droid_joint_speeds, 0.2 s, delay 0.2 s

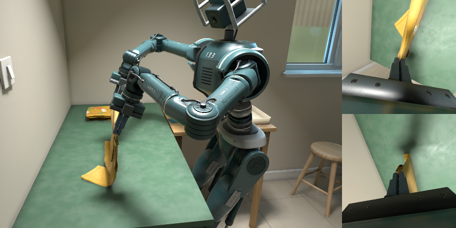R joints 104 51 -107 115 -105 71 -24, 490 -208 233, 37 0 -93, -93 0 -37, 4. L joints 69 48 -66 117 61 -93 -27, 480 191 232, 39 0 -92, -92 -1 -39, 3. Torso joints 414. Base. Camera 467 1126 616, -17 -93 -33, -98 17 3

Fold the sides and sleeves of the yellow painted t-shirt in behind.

[-0.05, 0.06, -0.03, 0.14, -0.11, -0.01, 0.11, 0.99, -0.09, 0.06, -0.03, 0.14, -0.07, 0.03, 0.09, 0.99, 0.000, 0.000, 0.000, 0.00]
